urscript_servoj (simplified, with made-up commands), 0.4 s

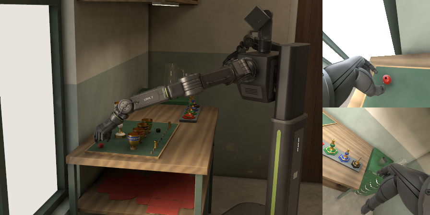R joints 142 88 -124 122 -91 70 -159, 441 -339 1030, 0 0 -100, 97 26 0, 81, tips 13 -10 103, 18 89 104, 3 90 105, -11 90 102, -24 88 86. L joints 53 82 -76 50 86 -31 50, 437 756 809, 27 -11 -96, -38 -93 0, 23, tips 13 -15 104, 13 -64 105, 5 -37 62, -9 -34 56, -18 -33 50. Torso joints 648. Base. Camera -925 1950 1394, 63 -74 -23, -76 -65 1
right: servoj([2.4855, 1.5331, -2.1558, 2.1354, -1.5905, 1.2241, -2.7719])
right: rq_move(0)
right: set_thumb([0.013, -0.010, 0.103])
right: set_index([0.018, 0.089, 0.104])
right: set_middle([0.003, 0.090, 0.105])
right: set_ring([-0.011, 0.090, 0.102])
right: set_little([-0.024, 0.088, 0.086])
left: servoj([0.9189, 1.4351, -1.3193, 0.8812, 1.4960, -0.5364, 0.8686])
left: rq_move(183)
left: set_thumb([0.013, -0.015, 0.104])
left: set_index([0.013, -0.064, 0.105])
left: set_middle([0.005, -0.037, 0.062])
left: set_ring([-0.009, -0.034, 0.056])
left: set_little([-0.018, -0.033, 0.050])
set_torso([0.648])
set_base([0.000, 0.000, 0.0000])

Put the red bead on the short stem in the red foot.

right: servoj([2.4860, 1.5343, -2.1553, 2.1364, -1.5907, 1.2250, -2.7718])
left: servoj([0.9047, 1.3535, -1.3169, 0.7983, 1.4914, -0.5118, 0.8634])
left: rq_move(199)
left: set_thumb([0.013, -0.019, 0.104])
left: set_index([0.013, -0.060, 0.105])
left: set_ring([-0.009, -0.034, 0.055])
left: set_little([-0.018, -0.032, 0.050])
set_base([0.000, 0.000, -0.0003])
